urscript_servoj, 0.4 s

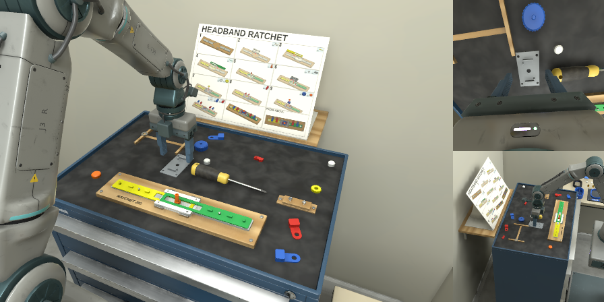R joints -7 26 -1 106 1 48 6, 543 55 39, 0 0 -100, 0 -100 0, 70. Torso joints 551. Base. Camera -39 -368 538, 74 35 -57, 43 -90 0
servoj([-0.1239, 0.4468, -0.0135, 1.8515, 0.0098, 0.8386, 0.1033])
rq_move(92)
set_torso([0.551])
set_base([0.000, 0.000, 0.0000])

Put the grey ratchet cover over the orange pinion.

servoj([-0.1276, 0.4620, -0.0177, 1.8634, 0.0070, 0.8117, 0.1117])
set_base([0.000, 0.000, 0.0002])
